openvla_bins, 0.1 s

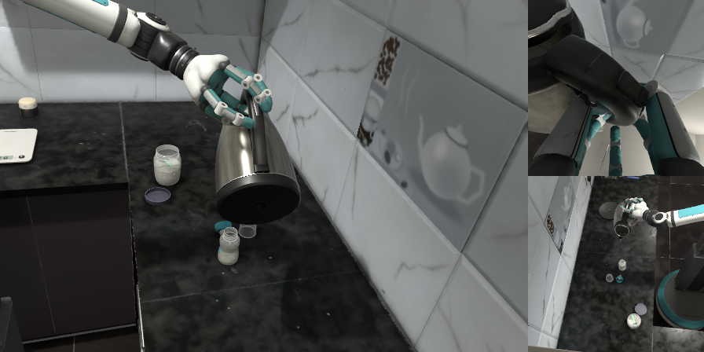R -12 -115 809, 81 58 -8, -1 -13 -99, 37, tips 0 -8 139, 26 -14 145, 13 18 152, -30 39 148, -10 -4 146. Camera 854, 12 -83 -55

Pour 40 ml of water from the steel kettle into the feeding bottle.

128 128 128 128 128 128 36 128 128 128 128 128 128 128 128 128 128 128 128 128 128 128
